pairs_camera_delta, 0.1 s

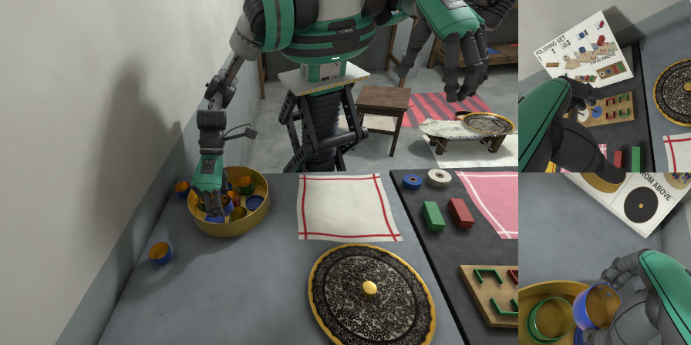R -100 85 682, 11 76 64, -18 65 -74, 47, tips 15 12 125, 24 74 125, 6 73 126, -10 43 56, -22 42 51. L 295 -159 449, 12 76 64, -29 -59 75, 96, tips 15 12 123, 21 -106 124, 4 -106 125, -13 -107 122, -28 -104 102. Base. Camera 586, -12 -76 -64

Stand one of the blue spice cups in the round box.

R: position x=+43 y=-28 z=+30 rotation rx=-0.2 ry=-4.1 rz=-3.7 grip=-15 thumb thumb_x=+0 thumb_y=+13 thumb_z=-1 index index_x=-1 index_y=-7 index_z=-1 middle middle_x=+0 middle_y=-6 middle_z=-1 ring ring_x=+0 ring_y=+0 ring_z=+0 little little_x=+0 little_y=+0 little_z=+0 | L: position x=+0 y=+0 z=+0 rotation rx=-0.1 ry=+0.0 rz=+0.0 | base forward=+0 left=+0 turn_left=+0.0
